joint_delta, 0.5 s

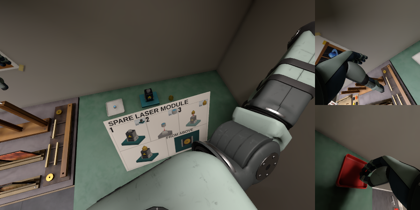R joints 143 56 -53 138 34 36 78, 33 -504 60, 0 0 -100, -65 -76 0, 8, tips 13 29 104, 21 51 105, 5 48 105, -8 36 47. L joints 168 -14 -20 103 -28 -29 10, 524 212 425, 0 0 -100, -100 0 0, 81, tips 13 10 103, 18 -89 104, 3 -89 105, -11 -90 102. Torso joints 768. Base. Head -29 60. Camera 111 -34 684, 43 -24 -87, -48 -88 0

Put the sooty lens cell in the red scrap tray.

R476553520443503503477492t501512496i498492497m500496498r500500500 L501499500500500500501500 B500500500
